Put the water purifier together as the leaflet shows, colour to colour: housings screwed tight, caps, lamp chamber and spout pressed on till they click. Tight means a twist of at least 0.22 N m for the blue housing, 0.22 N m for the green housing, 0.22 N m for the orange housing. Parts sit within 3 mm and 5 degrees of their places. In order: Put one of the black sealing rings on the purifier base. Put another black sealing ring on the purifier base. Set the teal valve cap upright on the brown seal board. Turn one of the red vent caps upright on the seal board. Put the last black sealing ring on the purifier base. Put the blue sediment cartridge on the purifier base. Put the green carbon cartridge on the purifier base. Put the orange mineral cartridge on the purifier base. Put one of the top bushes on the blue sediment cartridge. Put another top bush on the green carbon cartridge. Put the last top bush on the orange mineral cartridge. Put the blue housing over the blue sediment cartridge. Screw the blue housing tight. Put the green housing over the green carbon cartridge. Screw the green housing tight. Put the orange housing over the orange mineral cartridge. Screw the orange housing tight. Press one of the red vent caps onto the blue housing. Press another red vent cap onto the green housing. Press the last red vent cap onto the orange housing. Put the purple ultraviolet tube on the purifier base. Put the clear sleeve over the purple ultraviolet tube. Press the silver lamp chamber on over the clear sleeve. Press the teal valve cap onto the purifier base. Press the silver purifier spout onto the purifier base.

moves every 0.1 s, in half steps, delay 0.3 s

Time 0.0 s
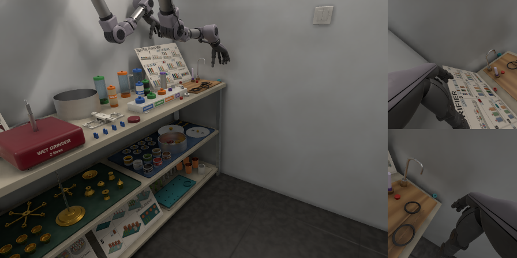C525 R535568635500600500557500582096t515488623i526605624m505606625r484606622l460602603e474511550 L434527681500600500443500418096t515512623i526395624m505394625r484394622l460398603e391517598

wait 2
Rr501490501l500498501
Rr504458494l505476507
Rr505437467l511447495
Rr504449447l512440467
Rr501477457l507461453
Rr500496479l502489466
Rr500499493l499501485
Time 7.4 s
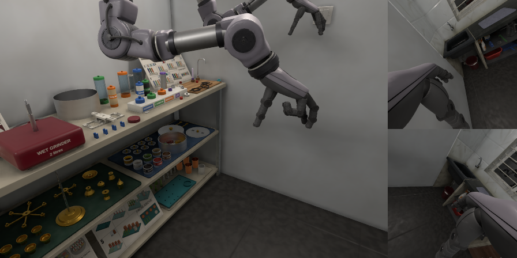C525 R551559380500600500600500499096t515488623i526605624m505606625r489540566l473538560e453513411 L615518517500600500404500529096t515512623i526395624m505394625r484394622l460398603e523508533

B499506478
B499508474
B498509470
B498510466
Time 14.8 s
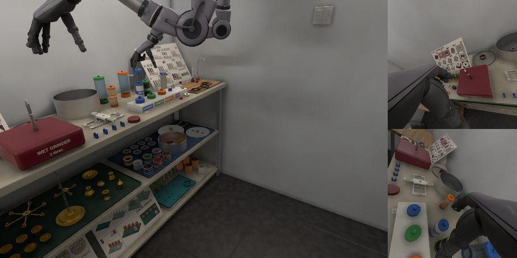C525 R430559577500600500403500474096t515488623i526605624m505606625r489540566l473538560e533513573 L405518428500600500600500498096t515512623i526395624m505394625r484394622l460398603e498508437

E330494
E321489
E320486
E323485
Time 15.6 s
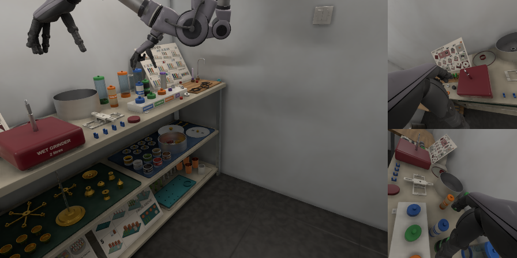C525 R430559577500600500403500474096t515488623i526605624m505606625r489540566l473538560e533513573 L405518428500600500600500498096t515512623i526395624m505394625r484394622l460398603e498508437

E412492
E441495
hold
hold
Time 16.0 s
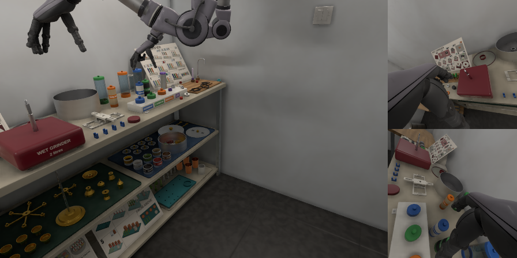C525 R430559577500600500403500474096t515488623i526605624m505606625r489540566l473538560e533513573 L405518428500600500600500498096t515512623i526395624m505394625r484394622l460398603e498508437

hold
hold
hold
hold
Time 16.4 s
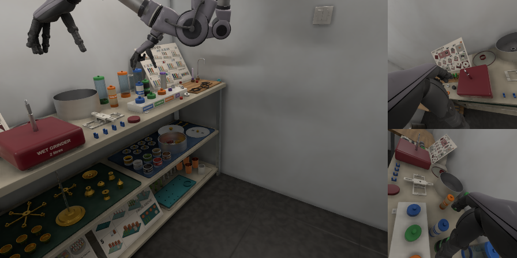C525 R430559577500600500403500474096t515488623i526605624m505606625r489540566l473538560e533513573 L405518428500600500600500498096t515512623i526395624m505394625r484394622l460398603e498508437

hold
R520506512500498500500t500503501i500497501m500497500
R544514525500494500500t500506501i499494501m500493500
R567522541500492500500t500509501i499491501m500490500
R578526547500490500500t500510501i499490500m500489500
R585530553500490500500t500510500i499491500m500490500
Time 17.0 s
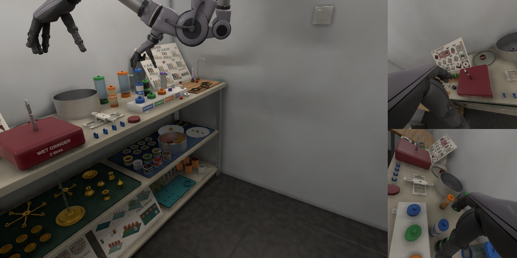C525 R431559578500600500404500474096t515488623i526605625m505606625r489540566l473538560e534513574 L405517428500600500600500498096t515512623i526395624m505394625r484394622l460398603e498508437

R591532556500490500500t500510501i500497500m500496500r500500499l500500499
R591532556500488500500t500499500r500499500l500500499
R592532556498488500500t500499500i500498500m500498500r500500501l500500501
R593532554498490500500t500505500m500496500r500500501l500500501
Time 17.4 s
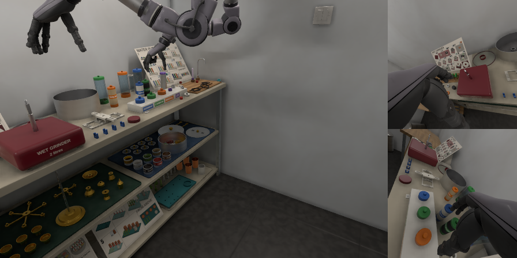C525 R447564587500600500406500467077t515500625i525592626m505593625r489540566l473538560e549506588 L405518428500600500600500498096t515512623i526395624m505394625r484394622l460398603e498508437

R591534554500490500500t501523499i499490500m500489499r500501498l500500498
R589538553500488500500t500499500i500499500m500499500r500500499l500500499
R589542555500488500500t500499500i500499500m500501500
R585548553500488500500t499489500i500504500m500505501r500500501l500500501
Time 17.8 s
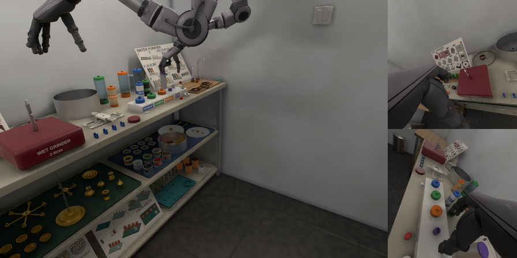C525 R466571599500600500408500460071t515503625i524590626m505590625r489540566l473538560e562492605 L405518428500600500600500498096t515512623i526395624m505394625r484394622l460398603e498508437

R582554550500490500500r500500501
R573556544500490500500t500497499m500502500
R562554537500490498500
R545550528500492498500
